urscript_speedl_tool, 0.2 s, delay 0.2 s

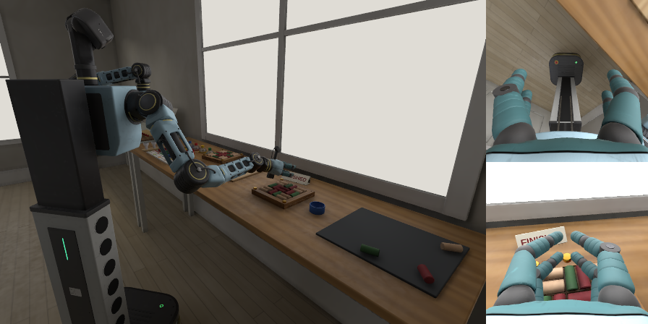R 218 379 1113, 81 31 50, 53 0 -85, 10, tips 19 -13 131, 19 13 131, -19 13 131, -19 -14 131. L -464 161 1233, 0 100 0, 98 0 -21, 112, tips 19 66 131, 19 -66 131, -19 -66 131, -19 66 131. Base. Camera 1283, 0 29 96, 100 0 0

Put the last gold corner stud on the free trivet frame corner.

speedl(in_tool([-0.014, 0.145, 0.071, -0.21, 0.00, 0.04]), a=5) # right
rq_move(233) # right
set_thumb([0.000, 0.000, 0.000]) # right
set_index([0.000, 0.000, 0.000]) # right
set_middle([0.000, 0.000, 0.000]) # right
set_ring([0.000, 0.000, 0.000]) # right
speedl(in_tool([0.000, 0.000, 0.000, 0.00, 0.00, 0.00]), a=5) # left
rq_move(0) # left
set_thumb([0.000, 0.000, 0.000]) # left
set_index([0.000, 0.000, 0.000]) # left
set_middle([0.000, 0.000, 0.000]) # left
set_ring([0.000, 0.000, 0.000]) # left
set_base([0.000, 0.000, 0.00])
